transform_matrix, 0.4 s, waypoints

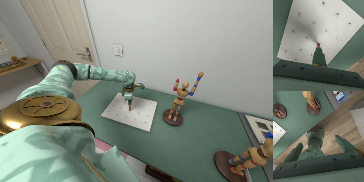R 376 -164 403, 0 1 -100, 0 -100 -1, 110. L 402 435 91, 0 0 -100, -70 -72 0, 0. Base. Head 48 40. Camera 126 60 588, 51 57 -64, 74 -67 0
right matrix: 1.000 0.000 0.000 0.376 0.000 -1.000 0.007 -0.164 0.000 -0.007 -1.000 0.403; gripper: 0.110
left matrix: 0.717 -0.697 0.003 0.402 -0.697 -0.717 0.004 0.435 0.000 -0.005 -1.000 0.091; gripper: 0.000
base: 0.000 0.000 0.000
head: 0.838 0.700

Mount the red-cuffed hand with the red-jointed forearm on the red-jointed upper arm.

right matrix: 1.000 0.000 -0.003 0.379 0.000 -1.000 0.005 -0.162 -0.003 -0.005 -1.000 0.403
left matrix: 0.716 -0.698 -0.008 0.399 -0.698 -0.716 0.000 0.436 -0.005 0.006 -1.000 0.081
